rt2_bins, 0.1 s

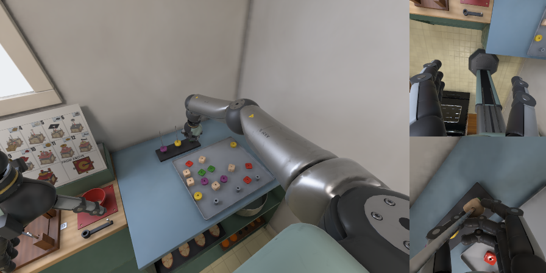R 782 -366 72, 35 -9 -93, -65 -74 -17, 0, tips 0 -26 146, 23 14 147, 0 -15 123, -23 -20 110. L 389 133 365, 0 0 -100, 0 -100 0, 126, tips 0 76 145, 23 -74 147, 0 -74 147, -23 -74 147. Base. Head -32 42. Camera 128 -44 728, 63 -39 -67, -53 -85 0

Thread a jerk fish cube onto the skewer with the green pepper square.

0 128 128 128 128 128 128 255 128 128 128 128 128 128 128 128 128 128 128 128 128 128 128 128 128 128 0 128 128 128 128 128 128 128 128 128 128 128 128 128 128 128 128 128
